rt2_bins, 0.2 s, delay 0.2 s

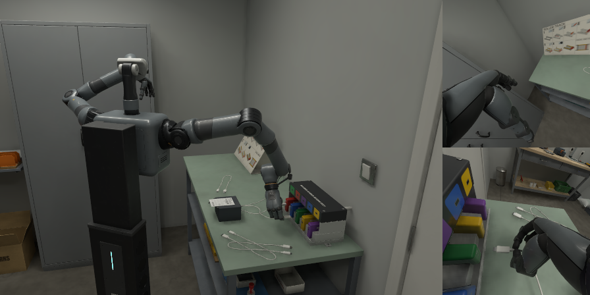R 225 -637 914, 20 -28 -94, -98 -6 -19, 0, tips 17 37 108, 24 51 109, 6 44 67, -13 41 59. L 521 207 1385, 0 0 -100, -100 0 0, 96, tips 17 13 122, 29 -106 123, 6 -107 125, -18 -107 121. Base. Camera -1116 -776 1668, 91 29 -30, 31 -95 1

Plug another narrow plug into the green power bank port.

0 134 122 127 122 130 136 255 128 128 128 127 127 127 128 128 128 128 128 127 128 128 128 128 128 128 0 128 128 128 128 128 128 128 128 128 128 128 128 128 128 128
